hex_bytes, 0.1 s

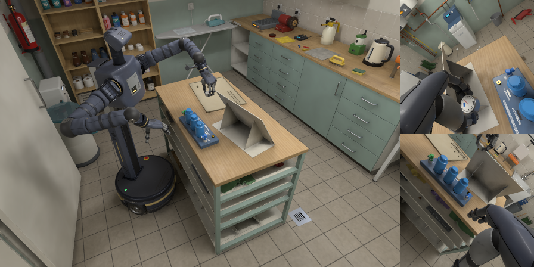R -276 837 1022, 0 100 0, 78 0 63, 96, tips 15 -12 123, 21 106 124, 4 106 125, -13 107 122, -28 104 102. L 9 796 1381, -1 100 1, -62 -2 79, 31, tips 16 -23 124, 24 -68 125, 6 -69 125, -10 -42 56, -22 -41 51. Base. Camera 1930, -3 63 78, 100 5 0

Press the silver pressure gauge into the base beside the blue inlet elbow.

8008008008008008000008008008008008008008008008008008008008008008008947017DC8017FF7F1D4A800800800800800800800800800800800800800800800800800800
